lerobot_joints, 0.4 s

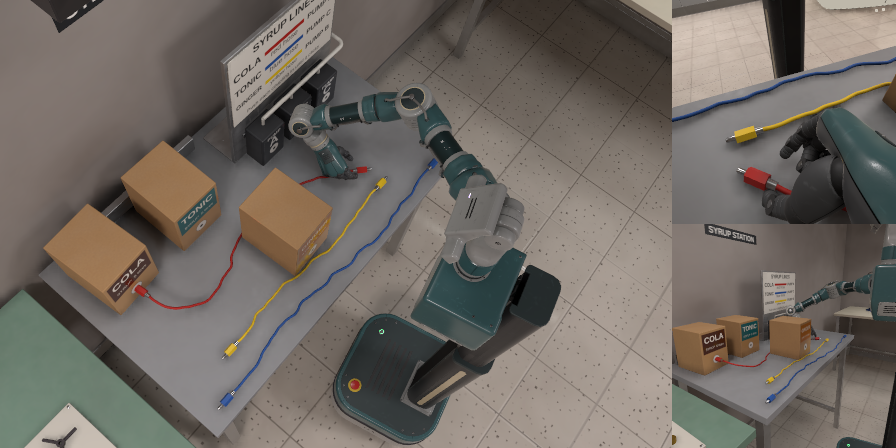R joints 81 42 -111 66 -65 105 83, 435 -311 47, -40 -49 -78, -68 73 -11, 24, tips 15 20 124, 15 74 126, 7 44 74, -10 40 66, -21 39 60. Torso joints 759. Base. Camera 191 577 1665, 11 -40 -91, -88 -46 9
{"j1.pos": 80.7, "j2.pos": 42.0, "j3.pos": -110.8, "j4.pos": 65.7, "j5.pos": -64.8, "j6.pos": 104.6, "j7.pos": 83.5, "grip.pos": 25, "thumb_x.pos": 15.0, "thumb_y.pos": 19.9, "thumb_z.pos": 124.2, "index_x.pos": 14.9, "index_y.pos": 74.1, "index_z.pos": 125.6, "middle_x.pos": 6.6, "middle_y.pos": 43.9, "middle_z.pos": 74.3, "ring_x.pos": -9.7, "ring_y.pos": 40.0, "ring_z.pos": 66.0, "little_x.pos": -21.5, "little_y.pos": 38.8, "little_z.pos": 59.9, "t1.pos": 759.0, "forward.pos": 0.0, "left.pos": 0.0, "turn_left.pos": 0.0}

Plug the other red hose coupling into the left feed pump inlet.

{"j1.pos": 77.4, "j2.pos": 43.6, "j3.pos": -110.5, "j4.pos": 62.8, "j5.pos": -63.7, "j6.pos": 101.4, "j7.pos": 83.5, "grip.pos": 6, "thumb_x.pos": 16.0, "thumb_y.pos": 34.9, "thumb_z.pos": 121.1, "index_x.pos": 16.4, "index_y.pos": 57.8, "index_z.pos": 121.9, "middle_x.pos": 6.0, "middle_y.pos": 43.9, "middle_z.pos": 72.5, "ring_x.pos": -9.8, "ring_y.pos": 41.0, "ring_z.pos": 64.7, "little_x.pos": -21.0, "little_y.pos": 39.3, "little_z.pos": 58.6, "t1.pos": 759.0, "forward.pos": 0.0, "left.pos": 0.0, "turn_left.pos": 0.0}
